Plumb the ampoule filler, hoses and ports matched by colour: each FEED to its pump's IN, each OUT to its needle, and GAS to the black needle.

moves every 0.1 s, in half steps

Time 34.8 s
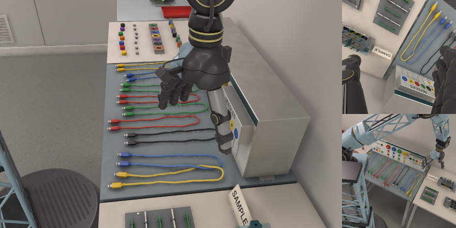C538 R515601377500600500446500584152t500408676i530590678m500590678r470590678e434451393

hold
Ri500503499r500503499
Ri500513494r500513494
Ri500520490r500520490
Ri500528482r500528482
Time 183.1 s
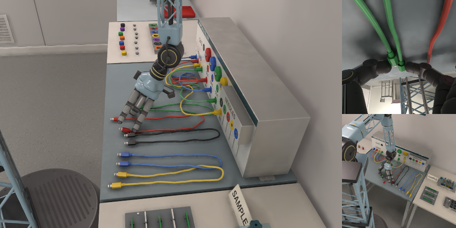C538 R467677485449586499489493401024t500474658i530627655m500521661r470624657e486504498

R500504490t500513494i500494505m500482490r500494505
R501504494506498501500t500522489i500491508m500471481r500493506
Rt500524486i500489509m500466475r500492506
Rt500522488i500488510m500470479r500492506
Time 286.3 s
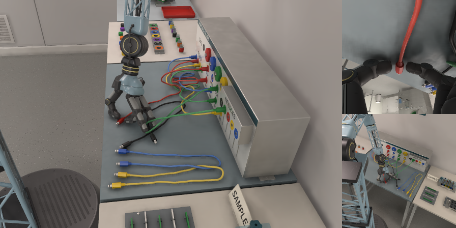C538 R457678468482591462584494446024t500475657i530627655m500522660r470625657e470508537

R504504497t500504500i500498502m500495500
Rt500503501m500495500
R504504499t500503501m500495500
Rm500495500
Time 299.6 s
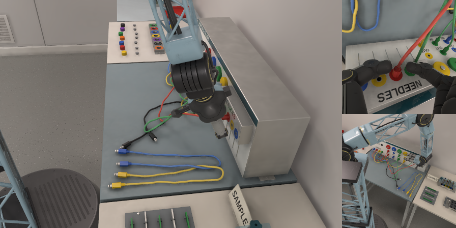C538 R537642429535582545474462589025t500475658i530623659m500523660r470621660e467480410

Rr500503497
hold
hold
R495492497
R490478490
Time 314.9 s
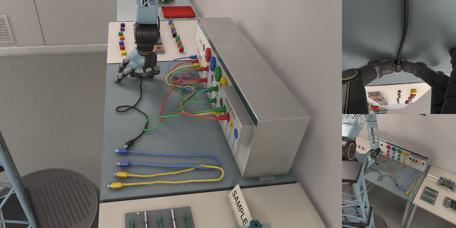C538 R470677545487591540401491490010t500482658i530606671m500514662r470595676e474499528

Rt500496500i500498501m500504500
Rt500494500i500503498m500507499r500510495
Rt500494499i500510494m500507498r500519489
Rt500497499i500510494r500520488
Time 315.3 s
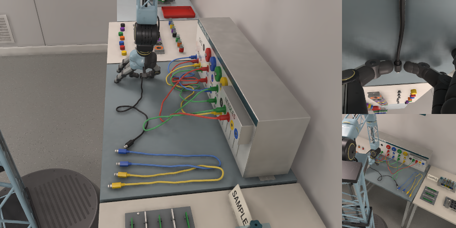C538 R469677545488591540401491489020t500477658i530611667m500520661r470603672e474499528

Ri500515489m500502499r500519487
Ri500512490
Ri500510491r500508493
Rr500504496
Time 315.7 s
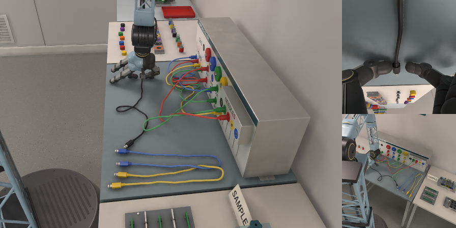C538 R469678545490590541401494489023t500475657i530625657m500522660r470621660e473501530

R502500500i500500499r500503498
Ri500498502
Ri500499501r500501500
R500500500i500498502
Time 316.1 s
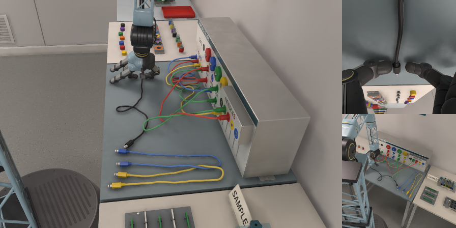C538 R469678545491590542401495489023t500475657i530625656m500522660r470625657e473501531

Ri500498501
R500502500t500502501i500499500m500498500
R505504503500494498500t500505501m500494500
R507506505500488498500t500505500
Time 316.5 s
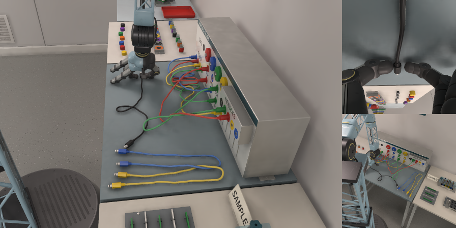C538 R469678545490591541401495486018t500478658i530624657m500519661r470625657e473501531

R507508505t500504500m500494500
R505508503t500503500m500494499
Rt500498500m500499499
Rt500506496i500498502m500486491r500498502
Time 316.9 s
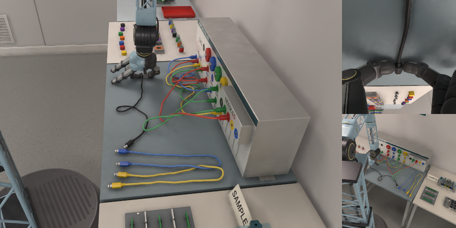C538 R469679545489591540401494484012t500480657i530624657m500516660r470625657e473501531

Rt500515491i500495504m500473481r500494505
Rt500521487i500491508m500466474r500493506
R502500502i500488510r500492506
R502494502t500522487i500488510m500466475r500492506
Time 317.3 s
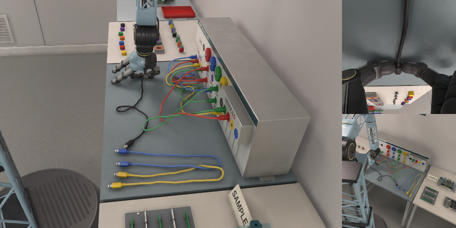C538 R469678545488591540401494484009t500481656i530622660m500514659r470617664e473501531

R503484504m500465474r500492506
R502478502t500522486m500465473r500492505
R500484500i500491507r500492505
Rt500520487i500493505m500468476r500492505
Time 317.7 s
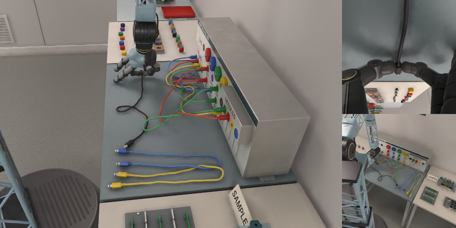C538 R470675546489591541401495484009t500482657i530611668m500514660r470607670e472497531

Rt500517490i500492505m500472481r500492505
Rt500513492i500493504m500477485r500492505
R500496500i500497502r500492504
R500478502t500516491i500496502m500474482r500496502
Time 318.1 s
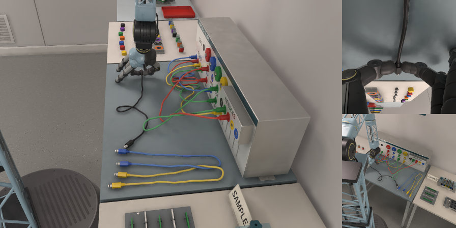C538 R470674546489591541401495484009t500481657i530606672m500514660r470599675e472497531

R501454506t500518489m500471479
R500424508t500515491i500499500m500474483r500498501e486424490
R498402511500502500500t500512493i500496502m500479487r500497501e477402488
R498392513496516501500t500511494i500495502m500480488r500498501e465388488
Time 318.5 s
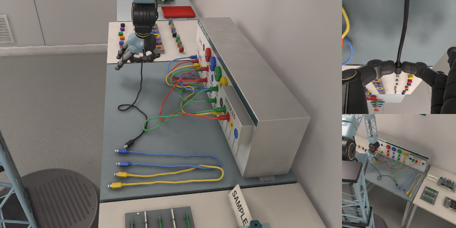C538 R470656548491591541401496486009t500481657i530602674m500514660r470595677e469481530

R499390514493532503500t500514492i500496502m500476484r500499500e455384490
R513396514491554504500t500517490i500497501m500473481
R532406508491574504500t500519488i500497501m500470477
R551428501493586503500t500521486m500467474
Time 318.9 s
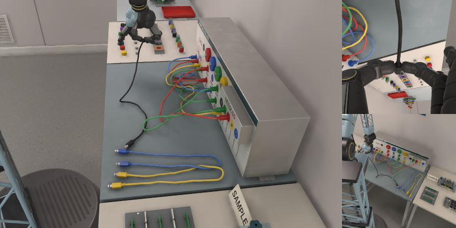C538 R475634550507593535406494533009t500482657i530596676m500514660r470594677e458457528

R568450493496588501500t500522485i500497501m500465472
R581470489502588498500
R591484487505588495500
R599502485511584492500
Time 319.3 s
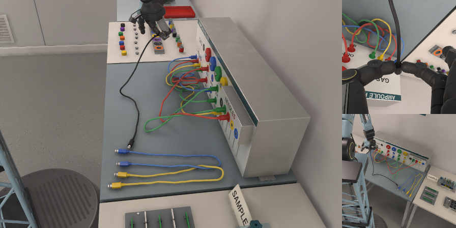C538 R493628547528593525447493584009t500482657i530594676m500514660r470595677e451450531

R609518484514578489500
R605538486511552492500
R592556493503520495500
R566556496
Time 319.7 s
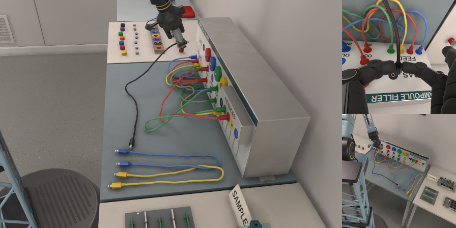C538 R515637544539590520476489596009t500482657i530594676m500514660r470595677e457461534

R543546500500500498500
R521528502
hold
Rt500520487i500499500m500467475r500499500
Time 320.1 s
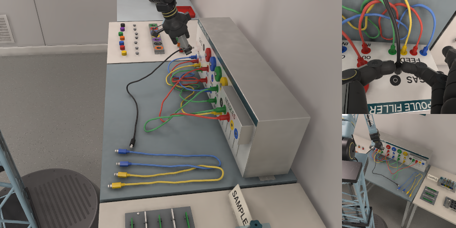C538 R519642545540590520476489596009t500482657i530594676m500514660r470594677e461468534

Rt500517489i500495502m500471479r500495502
Rt500514492i500492503m500476484r500493503
Rt500511494m500481488
Rt500510494i500499500m500482489r500499500
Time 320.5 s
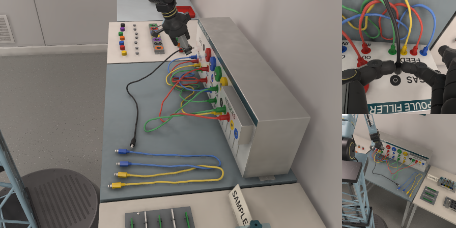C538 R519642545540590520476490596009t500481657i530587679m500514660r470588679e461468534

Ri500504499r500503499
Ri500506498r500505498
hold
hold
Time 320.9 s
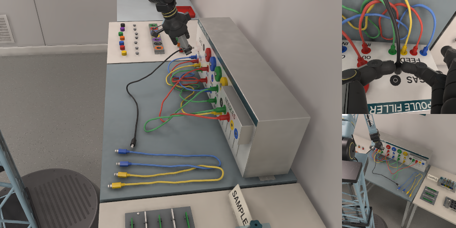C538 R519642545540590520476490596009t500481657i530592677m500514660r470592677e461469534

hold
Ri500502499r500502499
hold
hold
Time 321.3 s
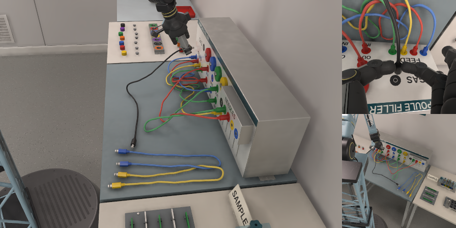C538 R519642545540590520476490596009t500481657i530594677m500514660r470594677e461469534

hold
hold
hold
hold
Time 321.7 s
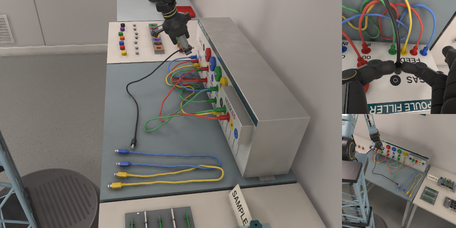C538 R519642545540590520476490596009t500481657i530594676m500514660r470594677e461469534

hold
hold
hold
hold
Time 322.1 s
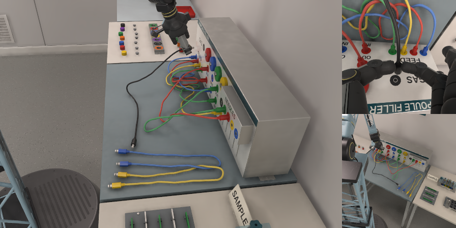C538 R519642545540590520476490596009t500481657i530594676m500514660r470594677e461469534

R519500503499500504500
R538498505500498508500
R543498502t500511494m500480488
R537500501500500502500
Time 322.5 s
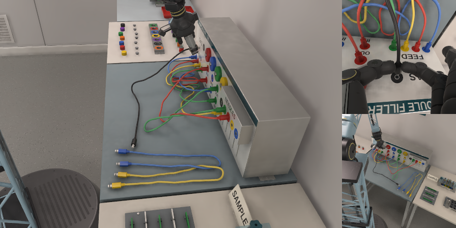C538 R526642545536591520475489596009t500481657i530594676m500514660r470594677e465469527

R523500506m500481488
R515498505t500510494m500482489
R514498499
R512500498
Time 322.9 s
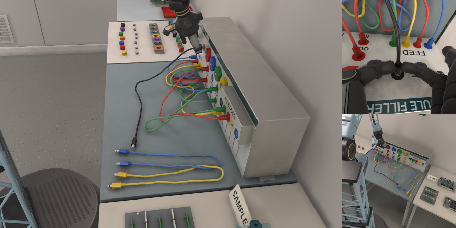C538 R530642546536591519476489596009t500481657i530594676m500514660r470594677e467470524

R511500502
R513498504
R517498503t500513493m500479486
R519498503t500515491m500475483
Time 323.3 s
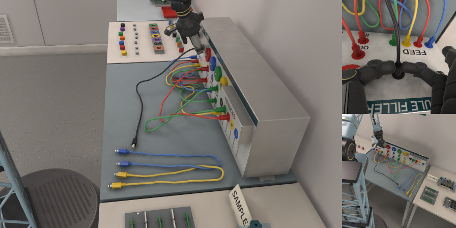C538 R531642546536591520475489596009t500481657i530594676m500514660r470595676e468470523

Rt500517490m500472480
Rt500519489m500469477
Rt500521486m500466473
Rt500522486m500465472
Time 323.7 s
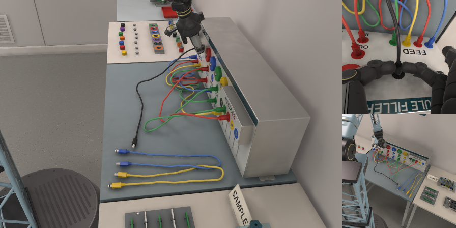C538 R531642546536591520474489596009t500482657i530594676m500514660r470595676e468470522

hold
hold
R519496503
R521496504
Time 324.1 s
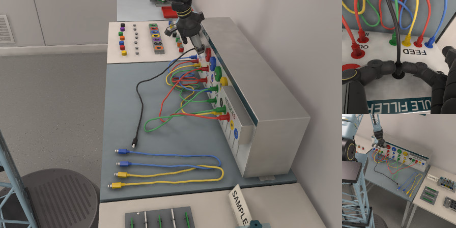C538 R531642546536591520474489596009t500482657i530594676m500514660r470595676e468470522

R523496504
hold
hold
R515498503t500512494m500479488
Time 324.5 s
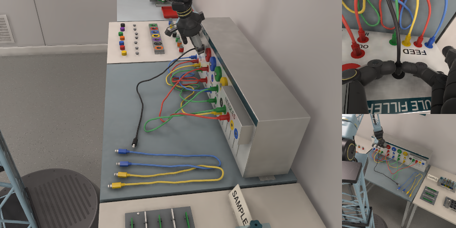C538 R531642546536591520473489596009t500482657i530594676m500514660r470595676e468471522

R509498502t500499500m500499500
R504498501m500500501
R500500500t500499500m500501500
R492500500t500499500
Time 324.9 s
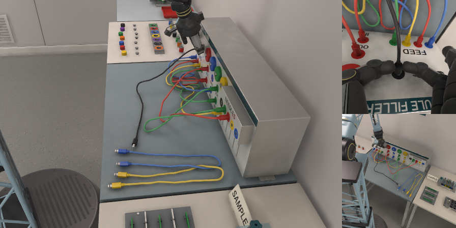C538 R531642546536591520474489596012t500480657i530594676m500516661r470595676e468470523

R484500499t500499500m500500499
R481504506500502498500t500498500m500500499
R485508509499500496500t500499500i500506497m500502500r500505497
R491508508i500513494m500502500r500512494
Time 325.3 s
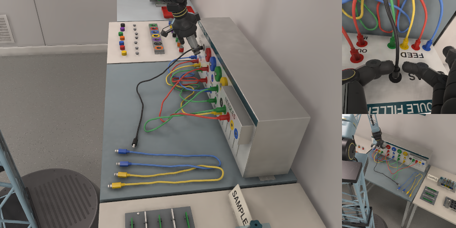C538 R527643547538590520474490596014t500479657i530597675m500516661r470597675e465471528

Rt500501500i500515492r500515492
Ri500511493r500512493
Ri500506496
Ri500509494r500509494
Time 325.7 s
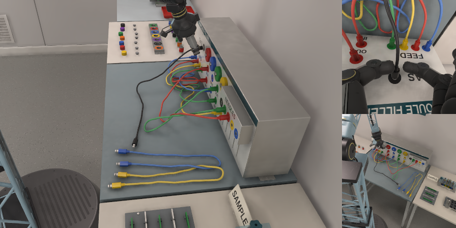C538 R527643547538590520475490596014t500480657i530611668m500517661r470611668e465471529

Ri500509494r500509494
R502500498t500500501i500513490m500496500r500513490
R501500496m500494500
hold
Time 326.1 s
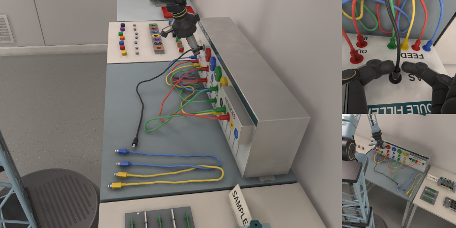C538 R527644547538590520475490596011t500480658i530624658m500514661r470623658e465471529

R502500498i500502498m500494499
R502498500m500494500
R503494504t500502499m500498499
R505492503t500504498i500496503m500497497r500496503
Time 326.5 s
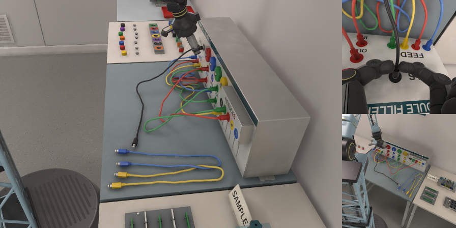C538 R528643547538590520475490596006t500480658i530625657m500509660r470624657e465471529

R509494502t500505497i500493506m500495495r500493506
R513496504t500507497i500493506m500492496r500493506
R519496505i500492506r500492506
R525496505i500492506r500492506
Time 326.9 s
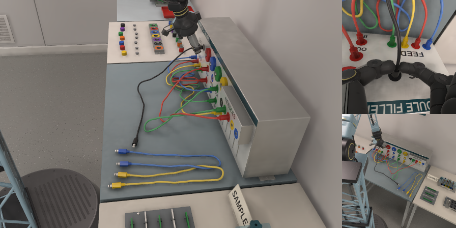C538 R528642548537591519475490596006t500481658i530616664m500510659r470616664e465471528

R534496506502500498500i500492506m500492497r500492506
R534496508i500492505r500492505
R530494511i500492505r500492505
R520494507i500492505r500492505
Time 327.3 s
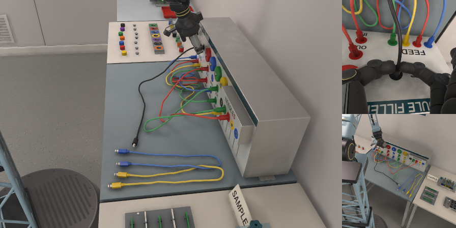C538 R530643548538590519475490596006t500481657i530606671m500510660r470606671e466471527

R505496503i500492505r500492505
R496498501
R492500500
R492500500
